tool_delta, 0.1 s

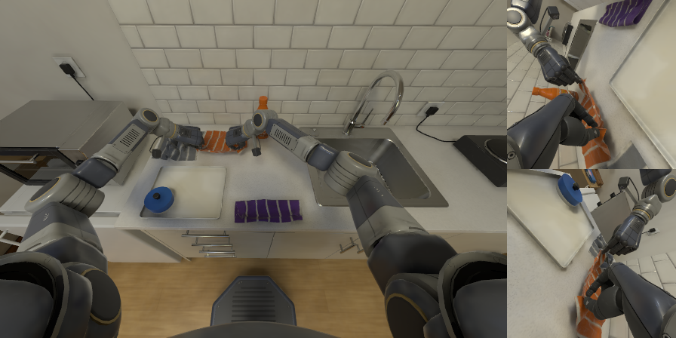R -75 538 545, 0 92 39, -100 0 0, 0, tips 15 39 123, 17 54 125, 7 45 63, -10 43 57, -22 42 52. L -245 537 550, 0 90 43, -100 0 1, 0, tips 15 -39 126, 17 -52 126, 6 -45 64, -10 -42 57, -22 -42 51. Base. Head 0 52. Camera 1540, 0 79 62, 100 0 0

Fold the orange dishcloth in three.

R498500496t500503499i500497499m500500499r500500499l501500500 L497499496t502487496i501511496m500500500r500500500l500500500 B500500500
